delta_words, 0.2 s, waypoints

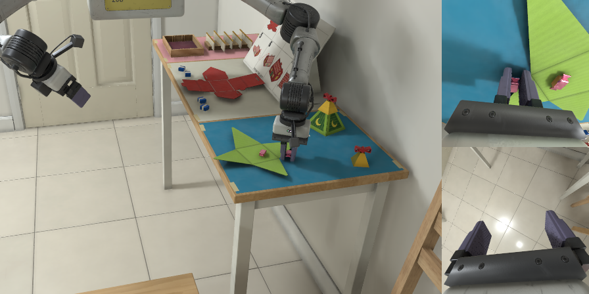R -353 530 1133, 32 77 55, 79 11 -60, 94. L 219 723 1190, 1 100 0, -97 1 25, 17. Camera 739, 2 51 86, 100 -4 0

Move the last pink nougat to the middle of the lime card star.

R right 0 L right 0 close 3
